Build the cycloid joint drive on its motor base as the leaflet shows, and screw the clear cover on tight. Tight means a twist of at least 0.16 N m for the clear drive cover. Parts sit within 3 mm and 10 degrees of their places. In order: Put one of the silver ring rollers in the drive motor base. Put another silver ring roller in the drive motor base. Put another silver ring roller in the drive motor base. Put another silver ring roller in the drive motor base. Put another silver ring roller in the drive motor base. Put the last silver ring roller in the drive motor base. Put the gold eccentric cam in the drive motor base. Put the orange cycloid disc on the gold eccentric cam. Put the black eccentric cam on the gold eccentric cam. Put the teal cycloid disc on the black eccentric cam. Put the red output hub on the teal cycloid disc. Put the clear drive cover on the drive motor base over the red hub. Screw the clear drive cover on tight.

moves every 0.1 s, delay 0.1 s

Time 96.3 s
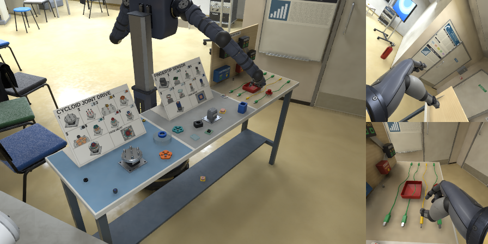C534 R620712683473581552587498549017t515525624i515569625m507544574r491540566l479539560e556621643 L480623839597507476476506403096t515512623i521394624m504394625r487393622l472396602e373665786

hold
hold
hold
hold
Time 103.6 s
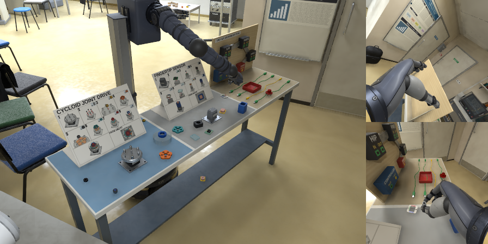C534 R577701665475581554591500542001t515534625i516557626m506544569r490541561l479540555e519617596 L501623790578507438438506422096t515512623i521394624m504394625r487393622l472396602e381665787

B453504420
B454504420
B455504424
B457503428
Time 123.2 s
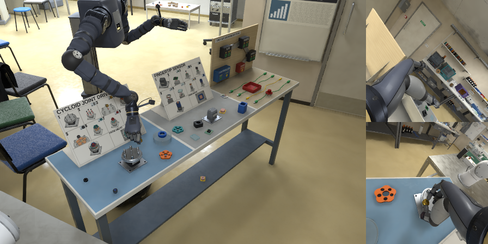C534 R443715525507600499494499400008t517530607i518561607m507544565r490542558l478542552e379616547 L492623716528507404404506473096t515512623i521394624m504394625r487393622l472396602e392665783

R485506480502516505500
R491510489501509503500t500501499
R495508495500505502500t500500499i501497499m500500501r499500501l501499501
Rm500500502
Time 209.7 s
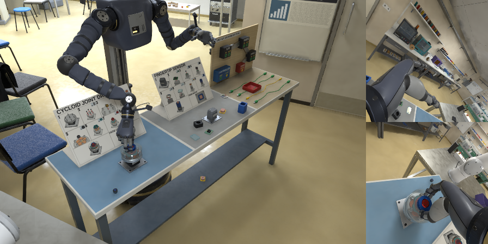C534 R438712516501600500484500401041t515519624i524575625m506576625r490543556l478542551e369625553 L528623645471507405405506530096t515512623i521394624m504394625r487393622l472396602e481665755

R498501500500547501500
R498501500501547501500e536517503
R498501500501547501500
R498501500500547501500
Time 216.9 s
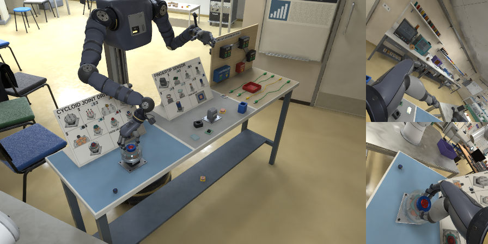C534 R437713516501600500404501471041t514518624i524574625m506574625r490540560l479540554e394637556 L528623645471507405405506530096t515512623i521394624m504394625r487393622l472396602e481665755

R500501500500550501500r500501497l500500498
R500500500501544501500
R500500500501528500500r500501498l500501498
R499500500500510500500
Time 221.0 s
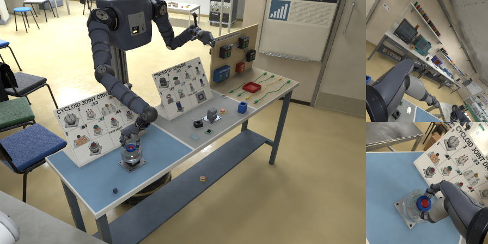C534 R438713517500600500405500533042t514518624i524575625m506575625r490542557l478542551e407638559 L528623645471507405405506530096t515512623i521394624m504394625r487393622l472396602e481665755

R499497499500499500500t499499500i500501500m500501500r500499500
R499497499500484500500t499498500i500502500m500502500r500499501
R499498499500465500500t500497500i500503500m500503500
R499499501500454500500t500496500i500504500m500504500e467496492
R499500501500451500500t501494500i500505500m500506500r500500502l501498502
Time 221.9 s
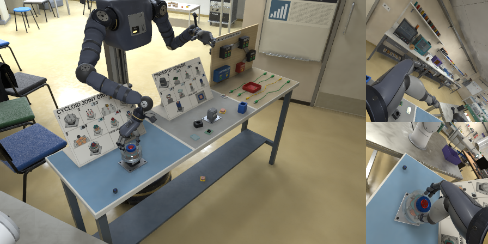C534 R437712516500600500424500435056t514511624i524582625m506582625r490540562l478540555e385634554 L528623645471507405405506530096t515512623i521394624m504394625r487393622l472396602e481665755

R500500500500449500500t501500500r500500502l500500502
R500500500500449499500
R500499500500451499500r500500502
R500499500500456499500t500503500i500497500m500497500l501500501
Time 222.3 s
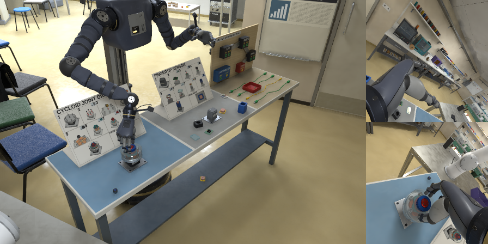C534 R437712517499600500493500400057t515511624i524582625m506583625r490540564l478539558e369625553 L528623645471507405405506530096t515512623i521394624m504394625r487393622l472396602e481665755

R500500499500473499500t500512500i500488500m500489500
R500501498500493499500i500488500m500488500
R501502498500516499500t500503500i500496500m500496500e509505498
R501502500500536499500t500501499i499500499m500502499
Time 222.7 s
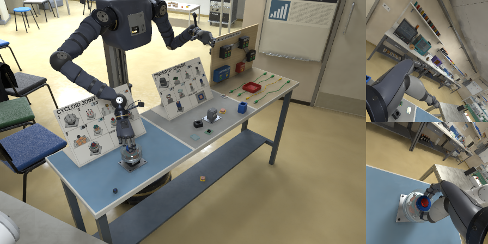C534 R437712516499600500535500406043t515518625i524576626m506576625r490540566l479539559e362620554 L528623644471507405405506530096t515512623i521394624m504394625r487393622l472396602e481665755

R501501501500547500500t502508498i499499499m500500499r500500497l500500498
R500501500501552500500t502513498i499496499m500497499
R500501499501553500500t502510498r500500497l501500497e539522501
R500500499500554501500t502513498i499491499m500492499r500500497
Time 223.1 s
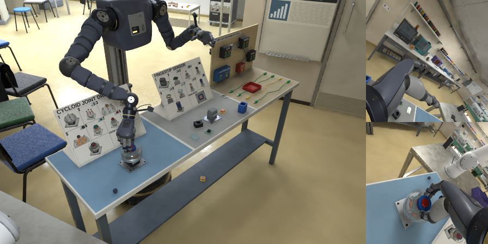C534 R438713517501600500473500404043t515519624i524577625m506577625r490540564l479539558e373628553 L528623645471507405405506530096t515512623i521394624m504394625r487393622l472396602e481665755

R500500499500554501500r500500497l501500498
R500500499500554501500r500500497l500500498
R500500500500553501500t502514498r500500497l500500498e541512506
R500500500500553500500m500495499l500500498
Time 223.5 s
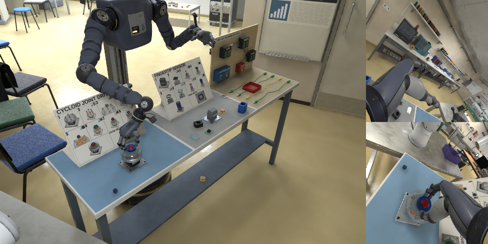C534 R438713516500600500412500452042t514518624i524575625m506575625r491540560l479540555e390636556 L528623645471507405405506530096t515512623i521394624m504394625r487393622l472396602e481665755

R500500500500551500500
R500500500501546500500r499501498l500501498
R499501501501529500500
hold
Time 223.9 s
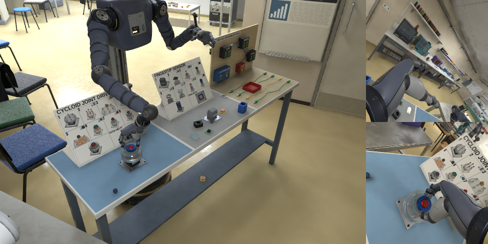C534 R438713516500600500403500524042t514518624i524575625m506575625r491540558l479540553e405639558 L528623645471507405405506530096t515512623i521394624m504394625r487393622l472396602e481665755

R499500500500502501500
Rt503515497r500502499l500501499
hold
Rt503512498i499495499r500501500
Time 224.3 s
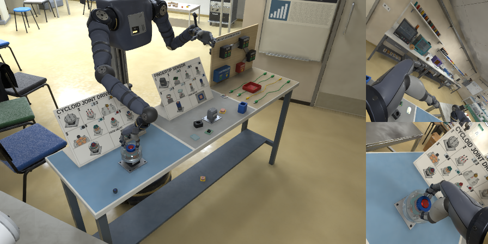C534 R438713516500600500406500533042t514518624i524575625m506575625r490541556l478541551e408638559 L528623645471507405405506530096t515512623i521394624m504394625r487393622l472396602e481665755

R499499500t501504500i500498500m500498500r500499500
R499499500500498500500t500499500i500501500m500501500l500499501
R499499500500483500500t500498500i500502500m500502500r500499500
R500499500500465500500t500497500i500503500m500504500e474498494
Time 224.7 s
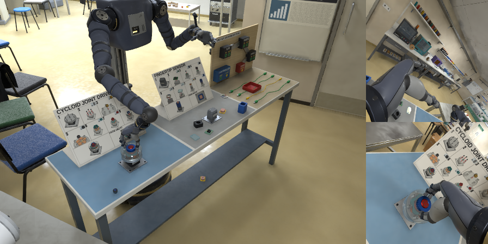C534 R437713517500600500405500532043t515517624i524575625m506575625r490541556l478541551e407639559 L528623645471507405405506530096t515512623i521394624m504394625r487393622l472396602e481665755

R500499501500455500500t499496500i500504500m500504500
R499500501500450500500t500495500i500505500m500506500r500499504l501499502
R499500500500449499500i500504500l501498503
R500500500500449499500i500503500r500500507l501499505
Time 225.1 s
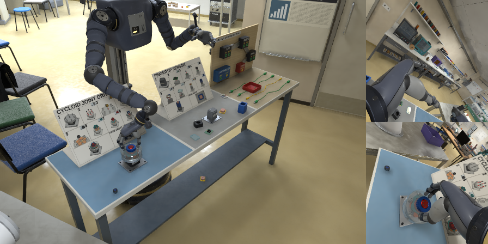C534 R437712516499600500405499469052t515513624i524580625m506580625r490540557l478540552e394637556 L528623644471507405405506530096t515512623i521394624m504394625r487393622l472396602e481665755

R500500500500449500500r500501504e463481494
R500500501500449500500r500501503l500500503
R500500500500449500500r500500502
R500500500500449499500r500500502l500500502
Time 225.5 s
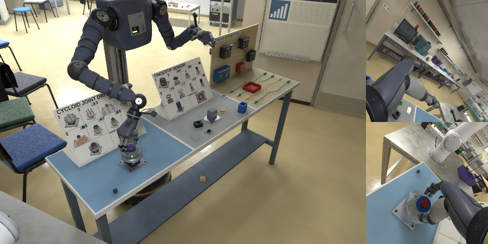C534 R437712516500600500455500411057t515511624i524583625m506583625r490540564l479539557e377630553 L528623644471507405405506530096t515512623i521394624m504394625r487393622l472396602e481665755

R500499500500452499500r500500502
R500499500500456499500t500504500i500496500m500497500
R500500499500472499500t500512500i500488500m500488500
R500502498500493499500t500512500i500488500m500488500
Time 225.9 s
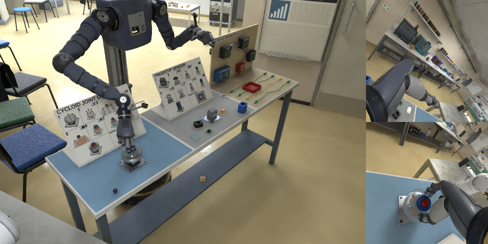C534 R437713517499600500527500404056t515511624i524582625m506582625r490540566l478539559e363621554 L528623645471507405405506530096t515512623i521394624m504394625r487393622l472396602e481665755

R501502498500517499500t501500500i499500500m500499500e510505498
R500502500501536500500t501501499i499501499m500502499r500500499
R500502501500547500500t502508498i499498499m500500498r500500497l501500497
R500501500500552500500t501512498i499494499m500496498
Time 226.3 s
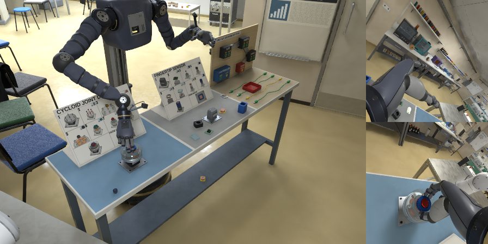C534 R437713516500600500510500401046t515516624i524577625m507577625r490540566l478539559e366623553 L528623645471507405405506530096t515512623i521394624m504394625r487393622l472396602e481665755

R501500499500553500500r500500497e538522501
R500500499500553501500t501512498i499492499m499493499r500500497l501500498
R500499499500554501500l501500498
R500500499500554501500t502513498r500500497l500500498
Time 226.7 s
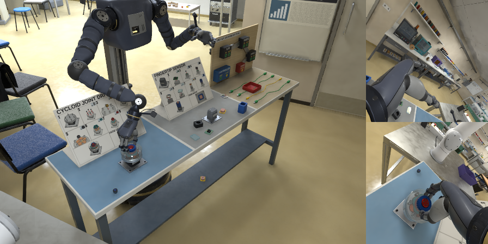C534 R437713517500600500430500428042t515519624i523576625m506575624r490540562l479539556e385635555 L528623645471507405405506530096t515512623i521394624m504394625r487393622l472396602e481665755

R500500500500553500500r500500497l500500498e541511505
R499499500500552500500m500495499l500500498
R500500500501550500500t507514498r500501497l500501498
R500500499501545500500
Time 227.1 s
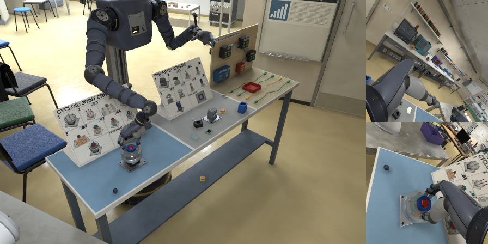C534 R437713517500600500401500490041t509519623i524575625m506574624r491540559l479539553e398638557 L528623645471507405405506530096t515512623i521394624m504394625r487393622l472396602e481665755

R500499499500529501500t513513498i499493499l500501499
hold
R499500499500503500500t513513498r499501499l500501499
hold
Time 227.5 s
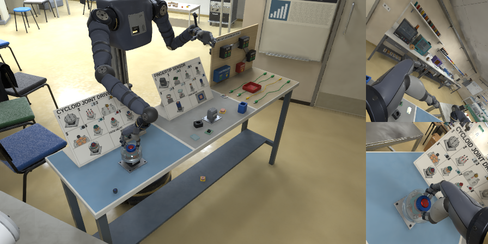C534 R438713517500600500405499532040t509520623i525575625m506574625r491541557l479540552e408638559 L528623645471507405405505530096t515512623i521394624m504394625r487393622l472396602e481665755

hold
Rt510511499i498494499m500497499r500501500
Rt504504500i499498500m500499500
Rt499499500i500501500m500501500r500499500
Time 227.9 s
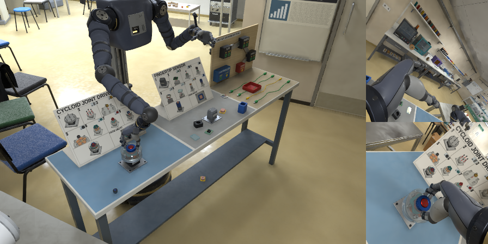C534 R438713517500600500405500533040t510519623i525575625m506574624r490542556l478541551e408639559 L528623645471507405405506530096t515512623i521394624m504394625r487393622l472396602e481665755

Rt500498500i500502500m500502500r500499500
Rt500497500i500503500m500503500
Rt501497500i500504500m500504500
Rt503494500i500505500m500506500r500499502l500499501
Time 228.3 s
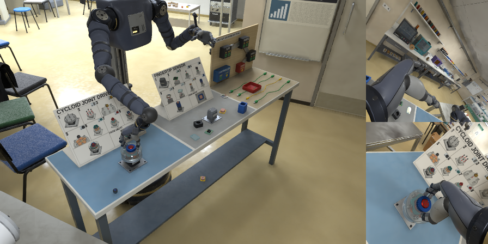C534 R437713517500600500406500533047t509516624i525579625m506577625r490541556l478541551e408638559 L528623644471507405405506530096t515512623i521394624m504394625r487393622l472396602e481665755

Rt504495500r500499506l500498505
Rt504496500i499503500r500499505l500499504
Rt503499501m500502501
Rr500500502l501500502
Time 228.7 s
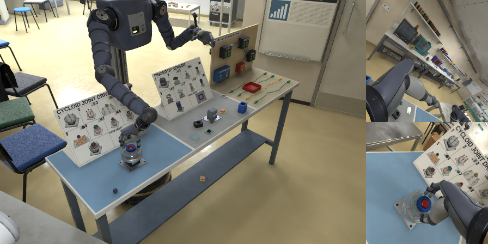C534 R437713517500600500406500533057t514511624i524583625m506583625r490540562l478540556e408638559 L528623644471507405405506530096t515512623i521394624m504394625r487393622l472396602e481665755

Rr500500502
Rr500500502
Rr500500502l500500502
Rr500500502
R500499500500499500500r500500502l500500502
R500491500499491500500
R499483500497482501500t501497500i500502500m500502500
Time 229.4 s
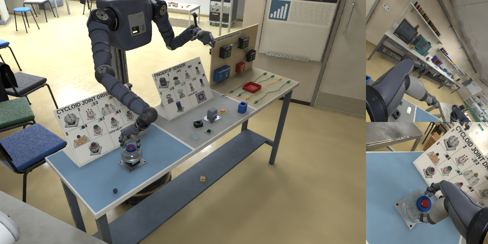C534 R438713517500600500405500531057t514511625i524583625m506583626r490540565l479539559e406638558 L528623645471507405405506530096t515512623i521394624m504394625r487393622l472396602e481665755

R497481502492475501500
R497482506487471501500i500502500
R496483509486469500500t500497500i500503500m500503500e458489493
R496484510488467498500
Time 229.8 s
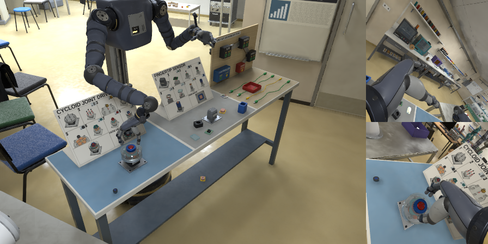C534 R437705517500599488400500498061t515509625i524585625m506585626r490540566l479539559e393637556 L528623644471507405405506530096t515512623i521394624m504394625r487393622l472396602e481665755

R495486511489467497500t500496500i500504500m500504500
R494488512490468496500t500498500i500502500
R494489512492468495500t500495500i500505500m500505500
R493489513493467494500t500497500i500502500m500502500
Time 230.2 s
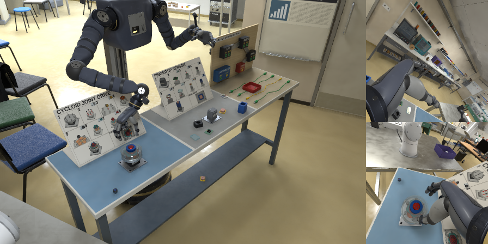C534 R435698522517595474417499444069t515505625i524589625m506589626r490540566l479539559e370628554 L528623644471507405405506530096t515512623i521394624m504394625r487393622l472396602e481665755

R491489515494467493500t500495500i500505500m500505500
R490489517494469492500
R490489518495477492500
R492490518496487493500
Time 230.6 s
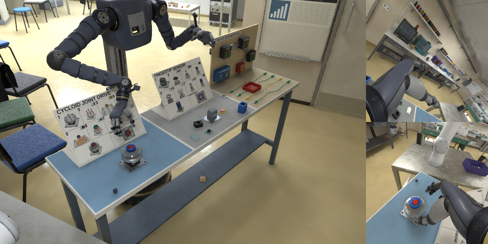C534 R432693529538590478452499412079t515500625i524594625m506594626r490540566l479539559e353614556 L528623644471507405405506530096t515512623i521394624m504394625r487393622l472396602e481665755

R496494511498495495500
R499498503
hold
R500500499500500500500
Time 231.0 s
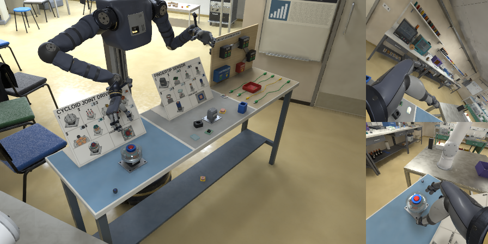C534 R430691533545587479459500409080t515499625i524594625m506594626r490540566l479539559e350611557 L528623645471507405405506530096t515512623i521394624m504394625r487393622l472396602e481665755

R499500500
hold
hold
hold
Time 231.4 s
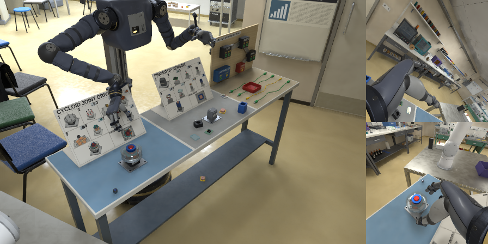C534 R430691533546587479459500409080t515499625i524594625m506594626r490540566l479539559e350611557 L528623644471507405405506530096t515512623i521394624m504394625r487393622l472396602e481665755

hold
hold
hold
hold
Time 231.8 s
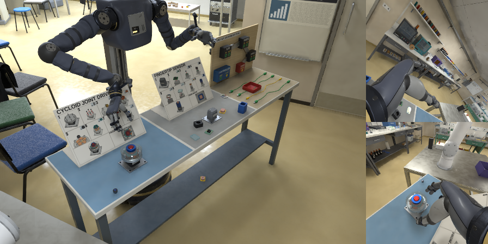C534 R430691533545587479459500409080t515499625i524594625m506594626r490540566l479539559e350611557 L528623644471507405405506530096t515512623i521394624m504394625r487393622l472396602e481665755

hold
hold
hold
hold
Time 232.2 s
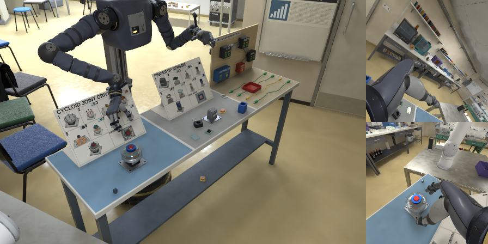C534 R430691533545587479459500409080t515499625i524594625m506594626r490540566l479539559e350611557 L528623645471507405405506530096t515512623i521394624m504394625r487393622l472396602e481665755

hold
hold
hold
hold
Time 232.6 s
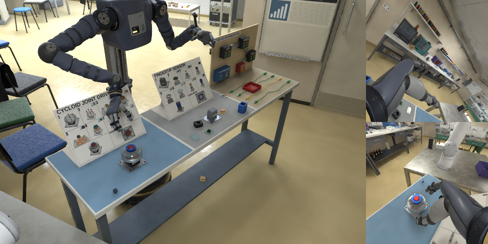C534 R430691533545587479459500409080t515499625i524594625m506594626r490540566l479539559e350611557 L528623645471507405405506530096t515512623i521394624m504394625r487393622l472396602e481665755

done
